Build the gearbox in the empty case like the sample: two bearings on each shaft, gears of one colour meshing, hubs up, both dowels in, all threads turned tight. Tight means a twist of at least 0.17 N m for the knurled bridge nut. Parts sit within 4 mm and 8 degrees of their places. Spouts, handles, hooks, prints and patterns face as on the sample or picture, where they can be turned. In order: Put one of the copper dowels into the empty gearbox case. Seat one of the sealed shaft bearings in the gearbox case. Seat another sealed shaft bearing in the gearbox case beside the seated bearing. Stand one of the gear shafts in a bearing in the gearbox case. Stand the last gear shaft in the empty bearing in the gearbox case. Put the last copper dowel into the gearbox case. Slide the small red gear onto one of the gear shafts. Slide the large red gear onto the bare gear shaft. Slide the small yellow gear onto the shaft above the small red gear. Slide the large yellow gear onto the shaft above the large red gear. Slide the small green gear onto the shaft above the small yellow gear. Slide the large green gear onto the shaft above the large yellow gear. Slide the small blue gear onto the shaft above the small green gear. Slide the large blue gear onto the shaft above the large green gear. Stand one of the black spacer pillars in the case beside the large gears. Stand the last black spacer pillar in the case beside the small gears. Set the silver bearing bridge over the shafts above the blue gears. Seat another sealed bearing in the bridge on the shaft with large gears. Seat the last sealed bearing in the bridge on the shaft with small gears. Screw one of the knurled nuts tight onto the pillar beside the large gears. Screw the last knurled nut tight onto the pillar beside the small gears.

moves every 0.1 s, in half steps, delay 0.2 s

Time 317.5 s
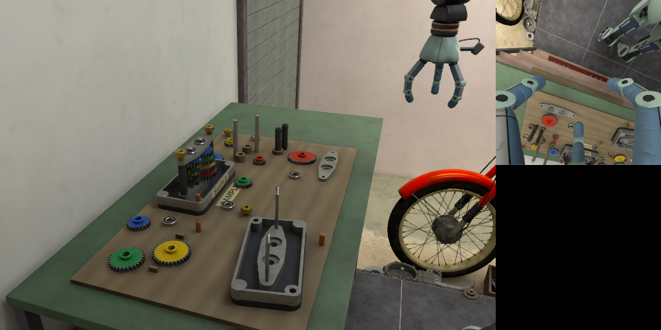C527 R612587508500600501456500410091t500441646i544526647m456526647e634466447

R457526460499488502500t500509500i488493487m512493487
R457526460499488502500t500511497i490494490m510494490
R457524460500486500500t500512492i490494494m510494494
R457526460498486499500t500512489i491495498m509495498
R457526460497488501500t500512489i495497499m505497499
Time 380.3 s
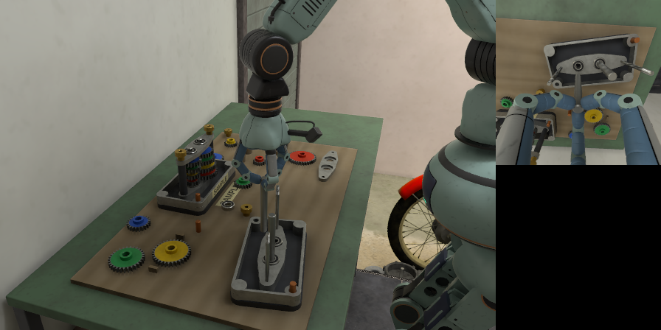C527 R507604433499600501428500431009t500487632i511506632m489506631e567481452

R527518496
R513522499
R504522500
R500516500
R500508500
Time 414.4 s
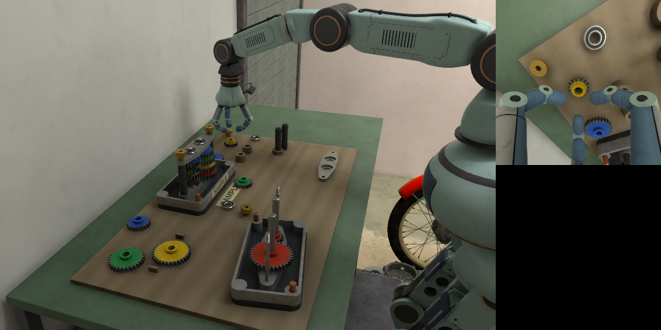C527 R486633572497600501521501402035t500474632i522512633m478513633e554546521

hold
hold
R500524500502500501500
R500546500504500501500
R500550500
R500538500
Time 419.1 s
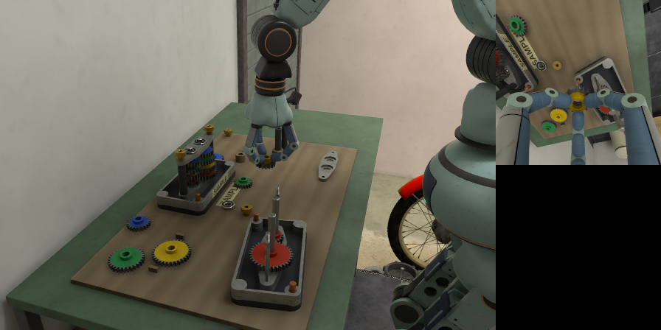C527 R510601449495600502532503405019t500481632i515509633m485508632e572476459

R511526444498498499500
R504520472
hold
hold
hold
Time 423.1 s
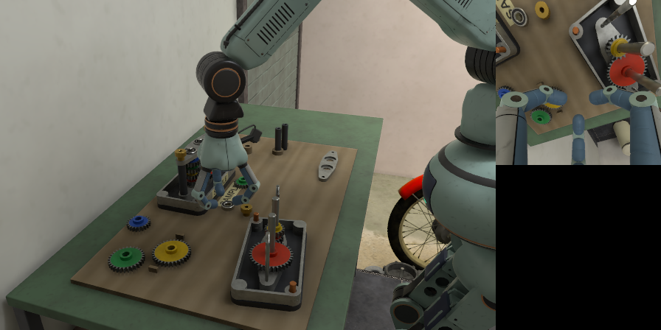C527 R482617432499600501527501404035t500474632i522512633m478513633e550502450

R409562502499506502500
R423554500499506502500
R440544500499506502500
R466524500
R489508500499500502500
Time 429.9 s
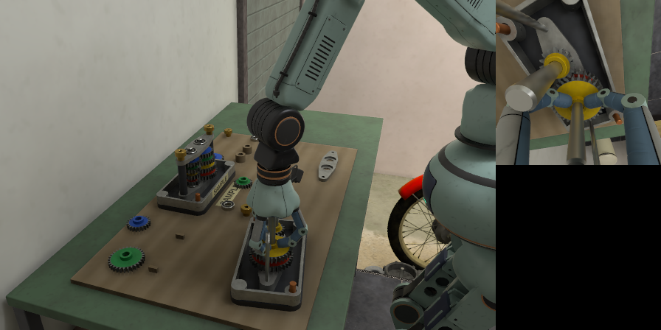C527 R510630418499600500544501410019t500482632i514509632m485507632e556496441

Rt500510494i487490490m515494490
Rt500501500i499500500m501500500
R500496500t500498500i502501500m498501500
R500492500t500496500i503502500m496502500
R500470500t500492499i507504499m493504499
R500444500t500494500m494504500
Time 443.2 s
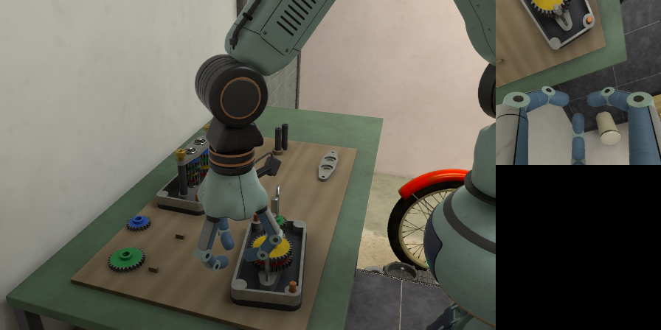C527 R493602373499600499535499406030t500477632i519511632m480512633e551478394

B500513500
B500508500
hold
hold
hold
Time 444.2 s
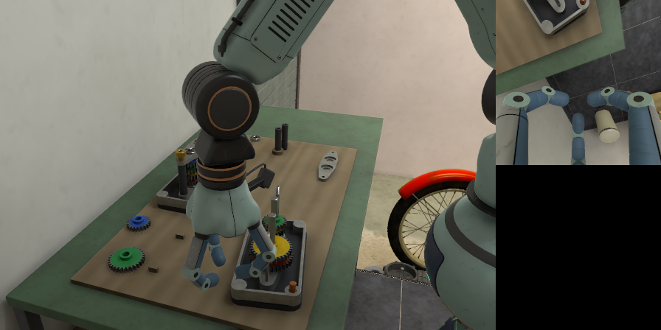C527 R490602367499600499535499406030t500477632i519511632m480512633e548478389

R437536570
R433538575
R433538575502502501500
R432540577
R432540577
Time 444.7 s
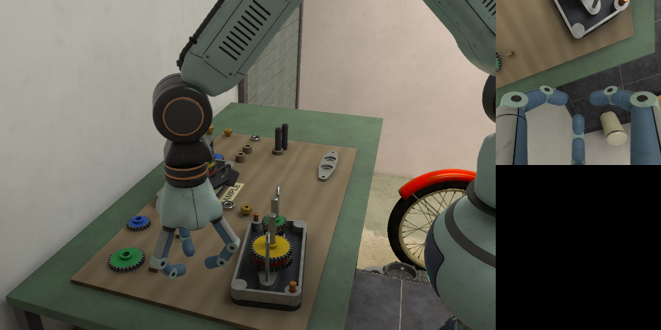C527 R474611385499600498534499406035t500475632i522513632m478513633e535490397

R432538577502502501500
R430538576
R430540576
R432540577499502502500
R433538575
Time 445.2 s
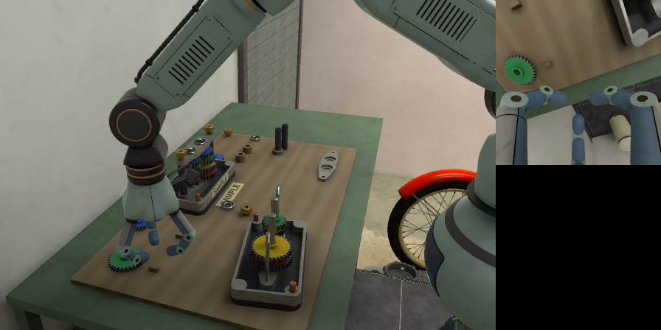C527 R455622406500600499533499406035t500475632i522513633m478513633e523508406

R434536571502502501500
R444532562
R458526548501502503500
R475514525
R493502508
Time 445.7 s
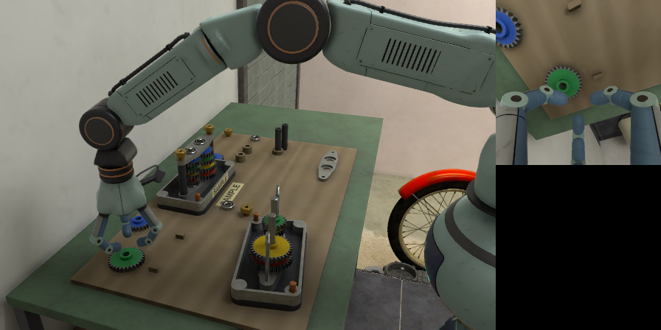C527 R438632425500600499532499405035t500475632i522513632m478513633e515532415

hold
hold
R498526499
R497548501
R499552504
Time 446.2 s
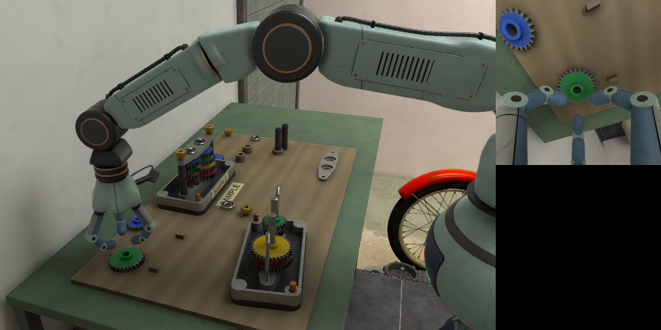C527 R436633427499600500531500405035t500475632i522513632m478513633e515535416

R499538504
R501522503
hold
hold
hold
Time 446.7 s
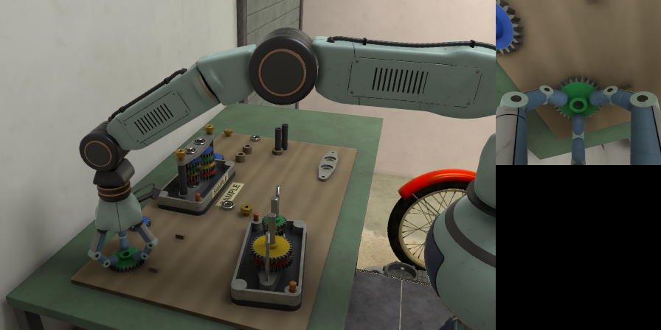C527 R436643428499600500531500405035t500475632i522513632m478513633e514542416

Rt500506500i496498500m504498500
hold
Ri496497500m504498500
Rt500503500i496497500m504497500
Ri496497500m504497500
Rt500497500i496498500m504497500
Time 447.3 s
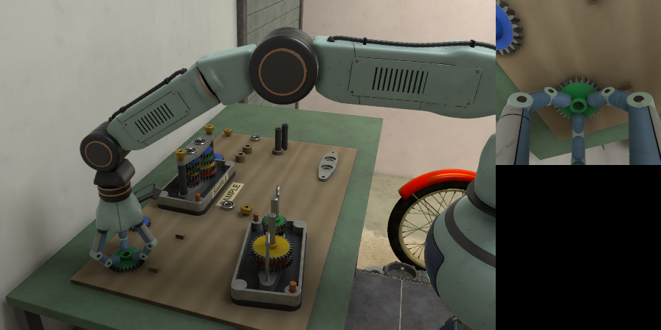C527 R436643428499600500531500405025t500480632i518511633m482510633e514542416

Rt500497500i500501500m502499500
Rt500507496i490494493m510495493
Rt500516490i481489484m519490484
Rt500521486i475486476m525486476
Rt500516490i479488482m521489482
Rt500513492i482490486m518490486
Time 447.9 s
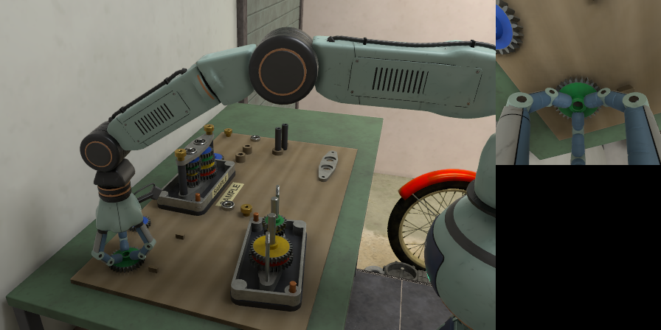C527 R436643428499600500531500405019t500482631i515509632m486508632e514542416

R501494498
R503482499
R511462498t500514491i481489484m519489484
R527440497t500516489i479488481m521488481
R549426495t500518487i477486479m523487478
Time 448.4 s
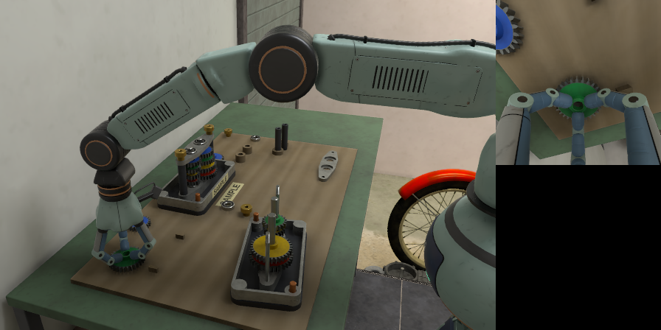C527 R437641427499600500531500405018t500482632i515509632m486508632e515537416

R570422490500498500500t500518486i476486477m524487477
R584428487
R593432486
R597438488
R599444489501498498500
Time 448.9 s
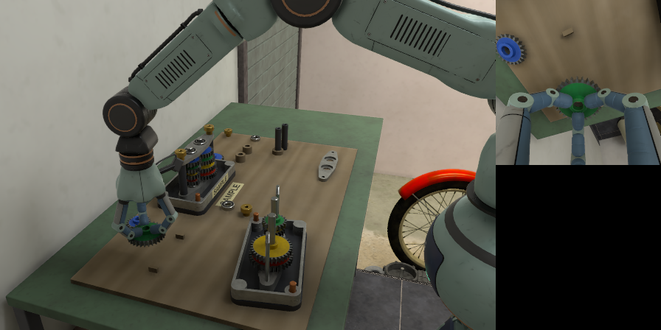C527 R454622425498600500532500405018t500482632i515509632m486508632e526505415

R601448487
R602450486
R604452486
R604456486499498497500
R604464486
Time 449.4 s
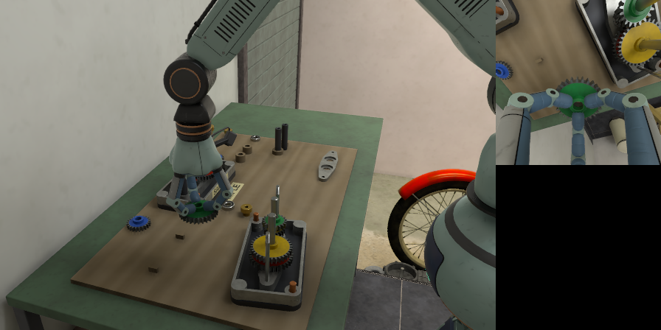C527 R484607421498600500533501405018t500482632i515509632m486508632e545481413

R603474488
R588492489
R561514491
R534522496
R511512498
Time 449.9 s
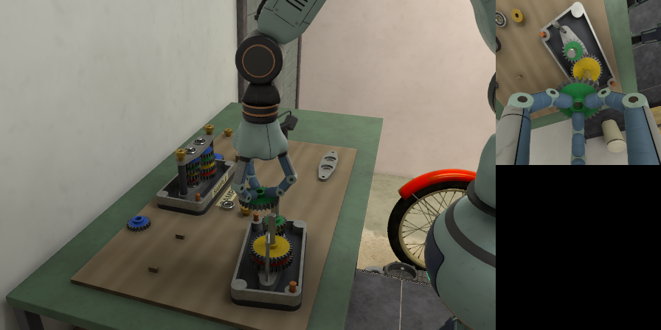C527 R507602418498600500534501406018t500482632i515509632m486508632e560470411

R502502501500498500500
hold
R500498500500500500500
R498504499
R498516499502500501500
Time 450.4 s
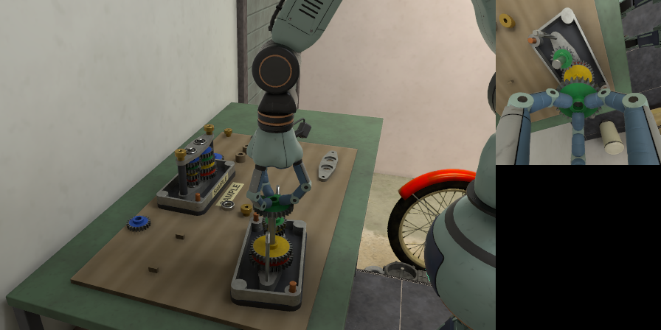C527 R510605418499600500534500406018t500482632i515509632m486508632e559470411

R497522501503500503500
R499520502
R502514501
hold
hold
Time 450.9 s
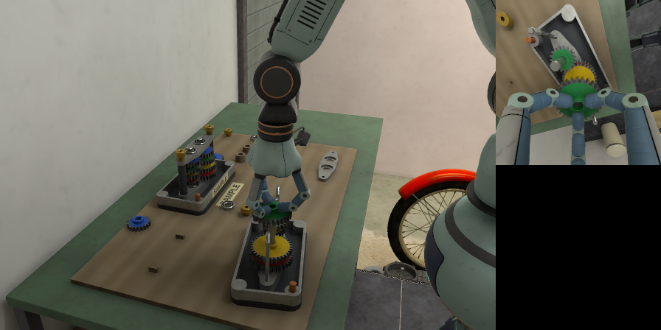C527 R510610418497600501534502406018t500482632i515509632m486508632e555473411

hold
R500522500
R500546500
R500550500i475486478m525488478
R500540500500496500500
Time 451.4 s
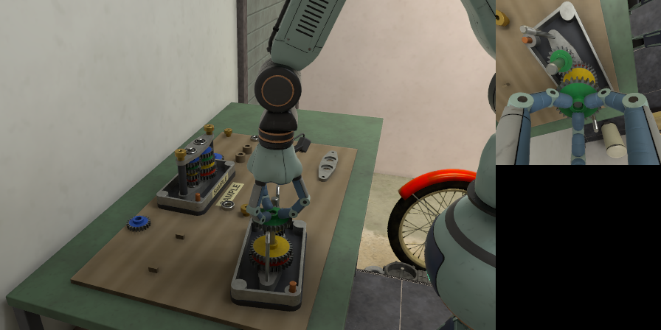C527 R510616418497600501534502406018t500482632i515509632m486508632e551476412

R500528500500492500500
R500516500500488500500
R500510500500486500500
R500510500500488500500
R500506500500492500500
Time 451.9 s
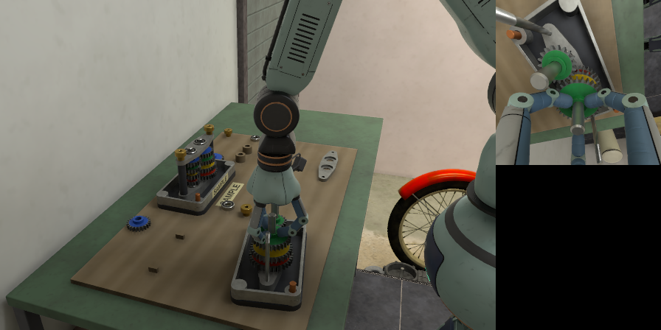C527 R510624418498600501542502409018t500482632i515509632m486508632e545481413

hold
hold
R500500500t500514489i480489484m520490484
Rt500505497i492496496m508496496
R500498500t500499500i501500500m499500500
R500492500t500497500i503501500m497502500
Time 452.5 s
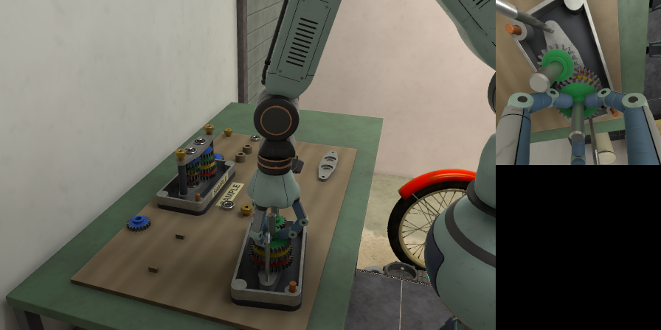C527 R510625418498600501545502411018t500482632i515509632m486508632e544481413

R500472500t500495500i504502500m496503500
R500448500t500493500i506504500m493504500
R500430500i505503500m495503500
R494422504
R473436515500502500500
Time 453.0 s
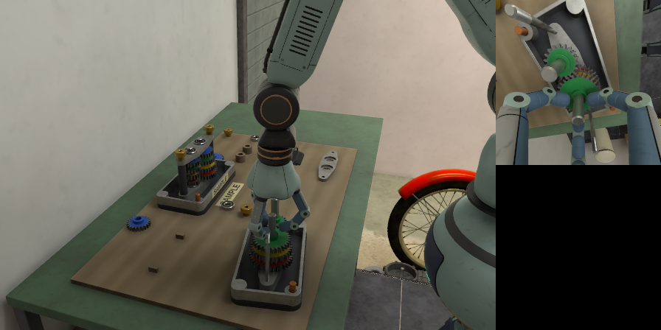C527 R510616418497600501545502411031t500476632i520512633m480511633e553475412

R448458529500504500500
R424480542500504500500
R413498548499504502500
R410510551499506502500
R412514550501506503500
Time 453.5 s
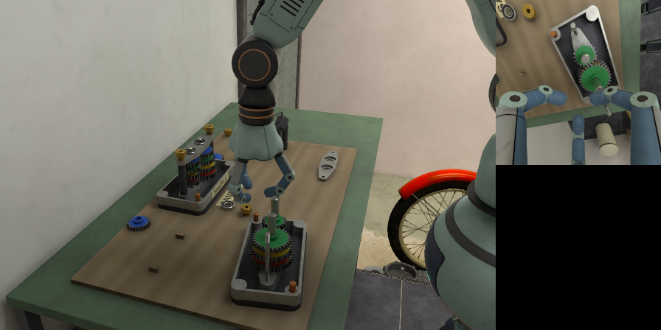C527 R497604426497600501543502410035t500474632i522513632m478512632e552475415

R412518550501506503500
R412522550501504503500
R412526550501504503500
R412528550500506504500
R413530548500506504500
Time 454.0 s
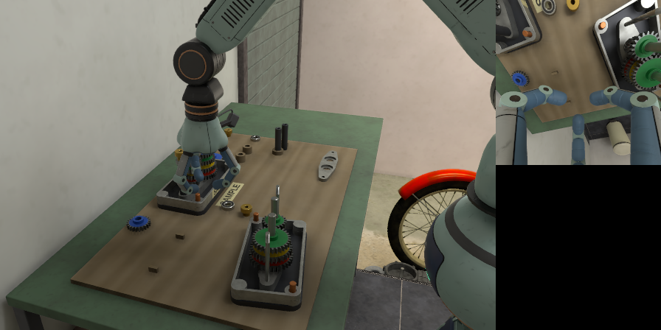C527 R470609441496600501538502407035t500474632i522513632m478512632e537491422

R415532549501504503500
R415538549501504503500
R416542545500506504500
R422552541500506504500
R432560538501504503500
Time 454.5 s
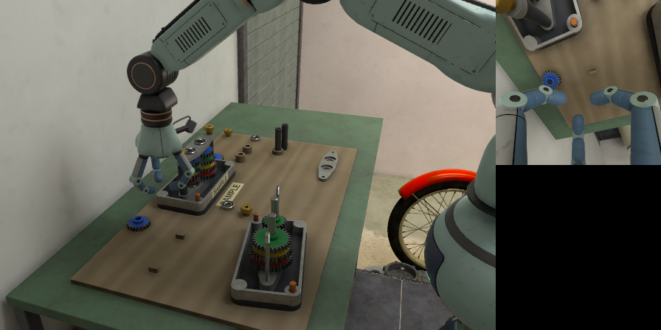C527 R449618453495600501534503406035t500474632i522513632m478512632e524517429

R453562527
R473556515501502503500
R487532506
R495512502
hold
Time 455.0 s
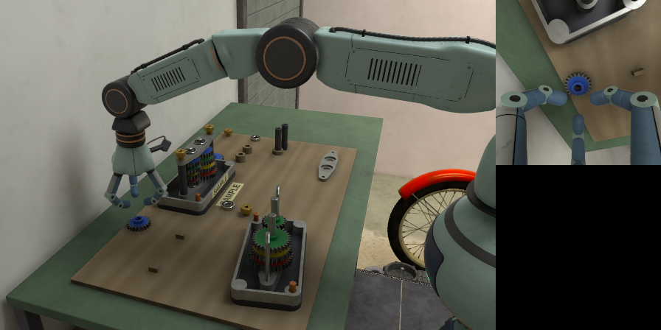C527 R436632460494600501531503405035t500474632i522513632m478512632e518544432

hold
R503524499
R503546499
R503550499
R500538500
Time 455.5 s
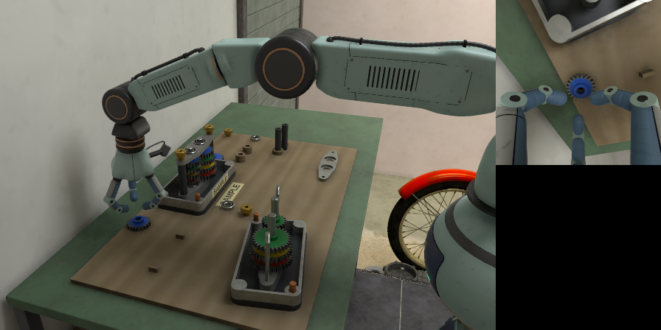C527 R436636460494600501531503405035t500474632i522513632m478512632e518548432

R500522500499500502500
hold
Rt500501501
hold
Rt500505500i497498501m504498500
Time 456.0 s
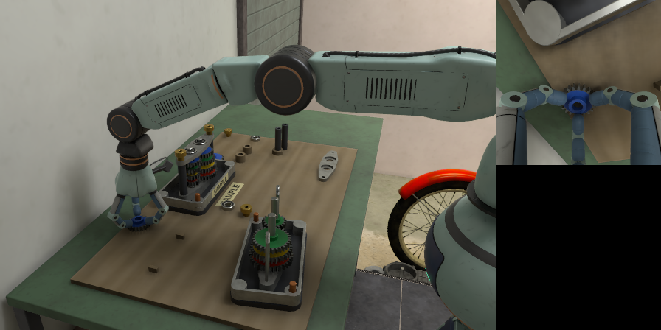C527 R436643460493600501531503405035t500474633i522513632m478512632e518552432

Rt500505500
Rt500505500i496498501m504498500
Rt500503500i496498500m504498500
Rt500503500i496498500m504498500
Rt500498500i496497500m504497500
Ri496497501m499500500
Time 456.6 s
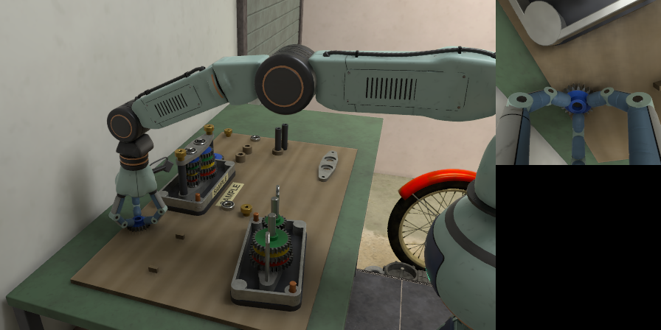C527 R436643460493600501531503405024t500480633i517510632m483510633e518552432

Rt500501499i500499500m501499499
Rt500510495i491495493m511494492
Rt500517490i482490484m521488484
R500498500
R500488500m518488486
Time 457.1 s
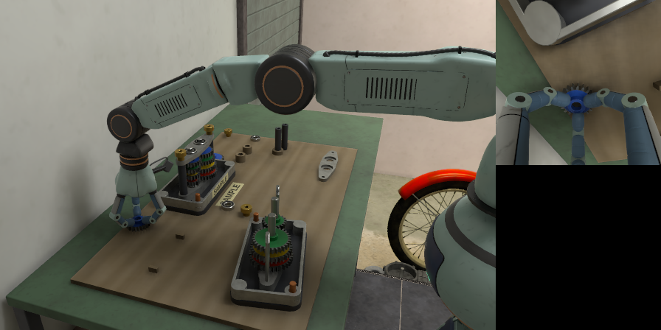C527 R436643460493600501531503405019t500481632i514508632m485509632e518552432

R500474500t500514491
R505452498t500515490i481490485m519488484
R513432494t500517488i479489482m521486481
R535420488498498499500t500519486i477488479m523485478
R562420479i476487477m524484477
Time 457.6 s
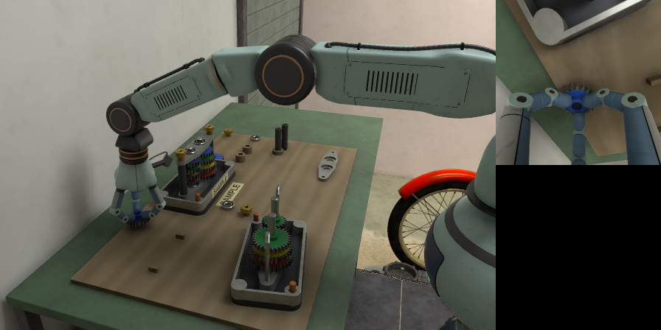C527 R436636460493600501531503405019t500481632i515508632m485510632e518540432

R581430473
R589438468
R592448467
R592454467499498497500
R595456466
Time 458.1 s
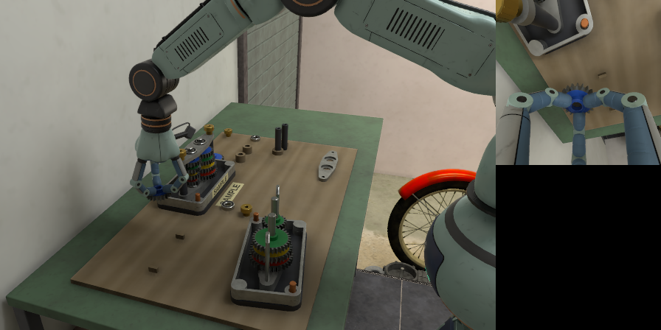C527 R456617453492600501532503405019t500481632i515507632m486510632e530503428

R597458464i475488477
R597462464
R597466464499498497500
R599470465
R599474465
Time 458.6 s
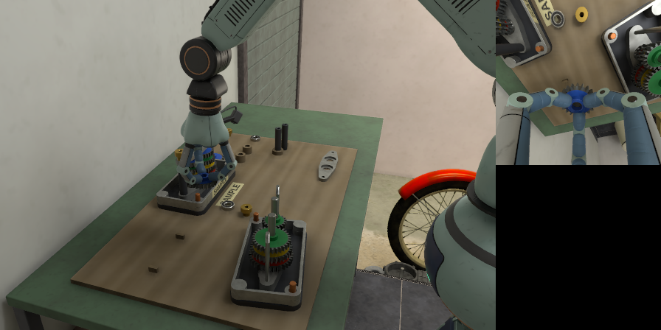C527 R482606444493600500533503406019t500481632i515507632m486510632e548481422

R597482464497500497500
R595492466497498497500
R572512474
R545528483
R519522495t500520485i475489478
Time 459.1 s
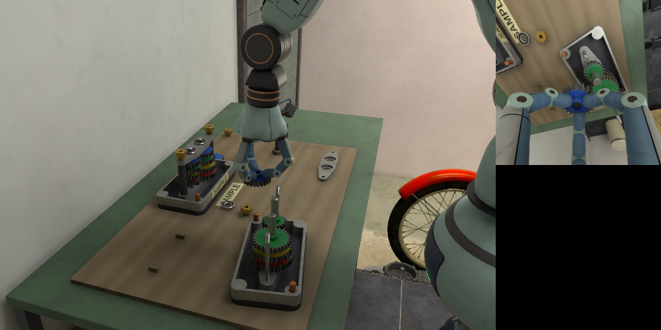C527 R510602434493600499534501406019t500481632i515507632m486510632e562469417

R504508500
hold
hold
R500512500499500502500
R498524499500500504500
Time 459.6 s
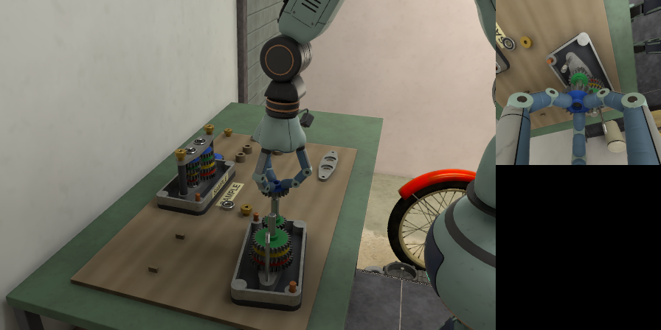C527 R512605433494600499534501406019t500481632i515508632m485510632e561470417

R498524499
R501518498
R501510498
R500502500
hold
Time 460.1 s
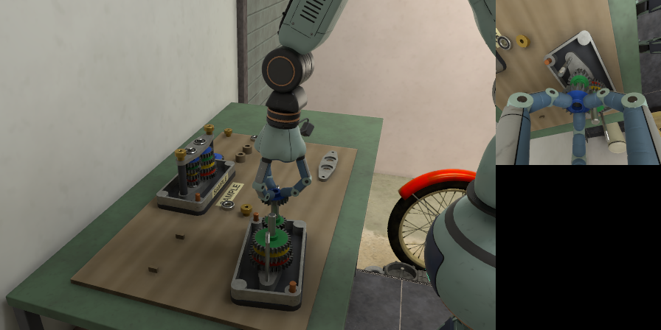C527 R512611433492600499534502406019t500481632i515508632m485510632e558472419

hold
R500522500
R500544500
R500544500
R500530500
R501516498
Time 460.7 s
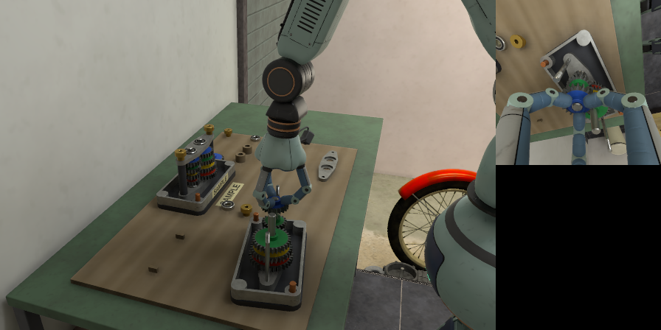C527 R512617433492600499534502406019t500482632i515508632m485510632e552477421

hold
Ri474489478m524483476
hold
Rt500515489i480491484m519486483
R500500500t500505497i492497496m508495496
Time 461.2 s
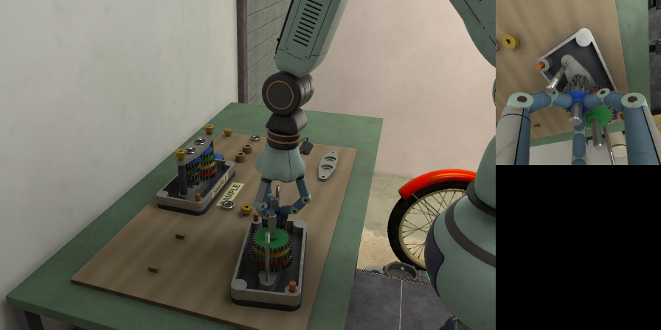C527 R512620433492600499534502406019t500482632i514508632m485510632e551478421

R500498500t500499500i501500500m500501500
Rt500497500i503501500m498502500
R500492500t500496500i504502500m496502500
R500464500
R500436500i503502500
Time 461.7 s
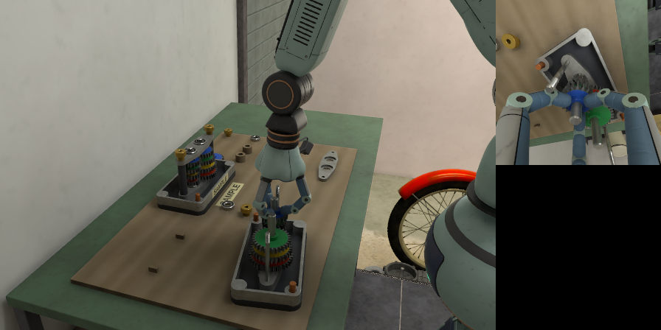C527 R512619433492600499534502406023t500479632i516509632m484511633e552477421

R502424501
R500430500m499499500
R500456500
R500486500
hold
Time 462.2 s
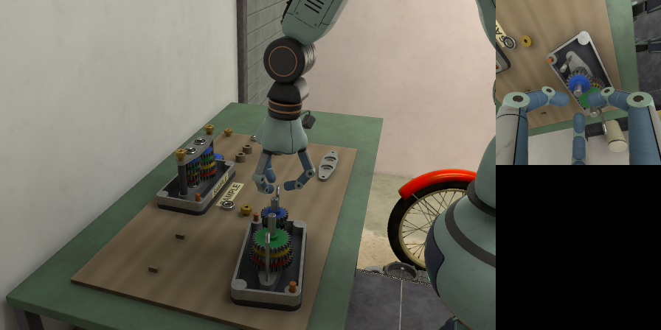C527 R512603433492600499534502406029t500477632i519511632m481512633e564468416

hold
hold
B500497500
B500494500
B500489500
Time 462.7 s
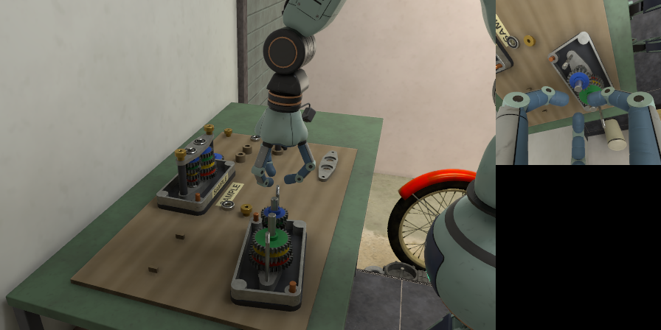C527 R512602433492600499534502406029t500477632i520511632m481511633e565468417

B499485500
B499481500
B499477500
B499474500
B499471500
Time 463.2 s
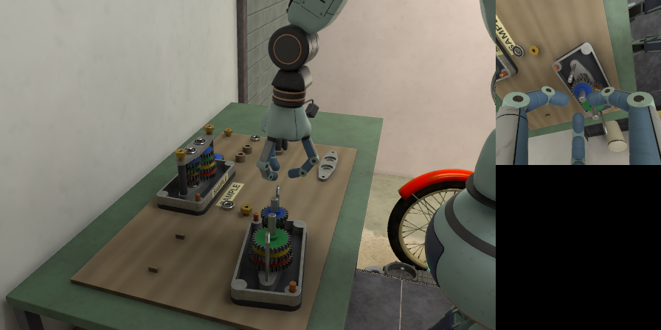C527 R516602441492600499534502406029t500477632i520511632m481511633e568468425

B499469500
B499466500
B499465500
B499463500
B499463500
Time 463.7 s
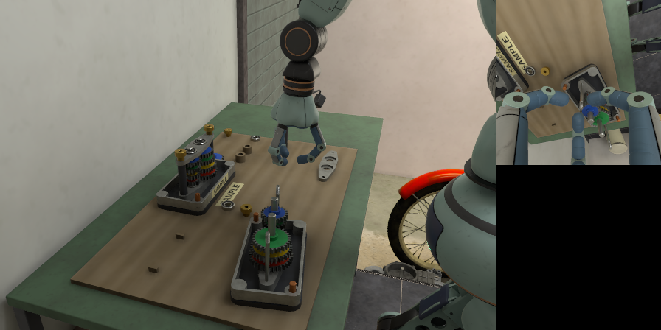C527 R522602458492600499534502406029t500477632i520511632m481511633e574468441

B499463500
B498463500
B498464500
B499466500
B499468500
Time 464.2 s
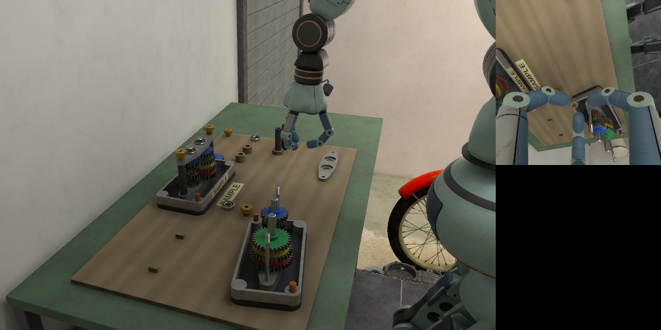C527 R530602477492600499534502406029t500477632i520511632m481511633e582468460

B499469500
B499472500
B499476500
B499480500
B500483500
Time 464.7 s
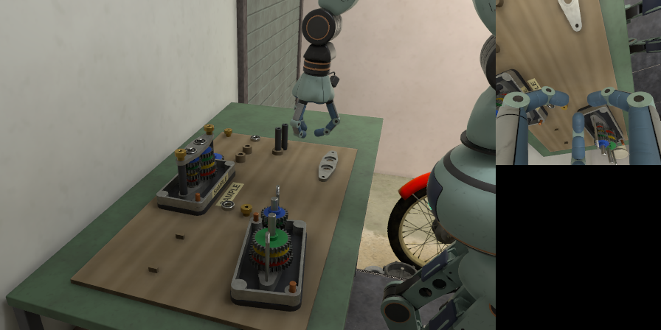C527 R536602492492600499534502406029t500477632i520511632m481511633e588468475

B500487500
B500492500
B500496500
hold
hold
